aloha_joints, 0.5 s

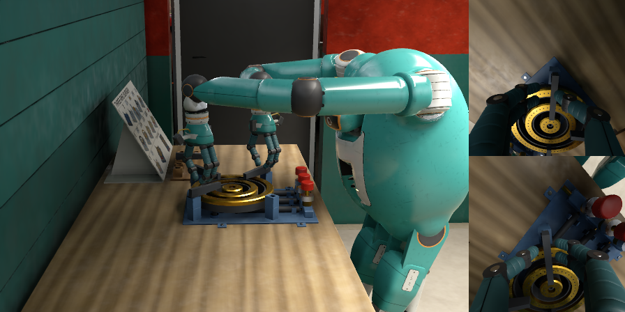R joints 77 50 -61 120 87 -93 -37, 361 -89 103, -3 7 -100, -52 85 8, 25, tips 0 -22 146, 12 20 146, -12 20 147. L joints 97 29 -75 54 -87 91 -11, 578 75 127, -3 2 -100, 55 -83 -4, 21, tips 0 20 145, 12 -18 146, -12 -19 146. Torso joints 482. Base. Camera 815 1586 628, -20 -94 -28, -98 21 0
[1.692, 0.508, -1.313, 0.949, -1.519, 1.592, -0.197, 0.17, 0.000, 0.020, 0.145, 0.012, -0.018, 0.146, -0.012, -0.019, 0.146, 1.350, 0.866, -1.064, 2.086, 1.511, -1.618, -0.646, 0.20, 0.000, -0.022, 0.146, 0.012, 0.020, 0.146, -0.012, 0.020, 0.147, 0.482, 0.000, 0.000, 0.000]

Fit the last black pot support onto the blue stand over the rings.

[1.606, 0.878, -1.276, 1.465, -1.493, 1.584, -0.058, 0.17, 0.000, 0.020, 0.145, 0.012, -0.018, 0.146, -0.012, -0.019, 0.146, 1.403, 0.955, -0.984, 2.055, 1.617, -1.684, -0.016, 0.21, 0.000, -0.023, 0.146, 0.012, 0.022, 0.146, -0.012, 0.022, 0.147, 0.482, 0.000, 0.000, 0.000]
